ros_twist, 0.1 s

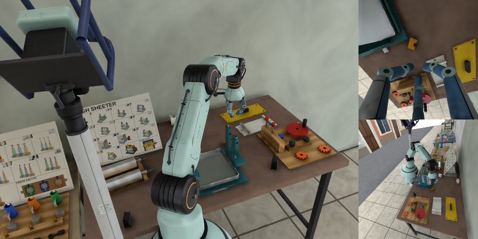R 434 -420 183, 0 0 -100, 65 -76 0, 22, tips 0 -19 146, 16 9 146, -16 9 147. Base. Camera -629 100 978, 80 -18 -57, -29 -95 -10

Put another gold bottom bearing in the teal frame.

twist: {linear: {x: -0.006, y: 0.004, z: -0.022}, angular: {x: 0.01, y: 0.06, z: -0.35}}
gripper: {position: 0.028}
thumb: {thumb_x: 0.000, thumb_y: -0.055, thumb_z: 0.000}
index: {index_x: 0.049, index_y: 0.029, index_z: -0.001}
middle: {middle_x: -0.048, middle_y: 0.030, middle_z: -0.001}
cmd_vel: {linear: {x: 0.000, y: 0.000}, angular: {z: 0.00}}
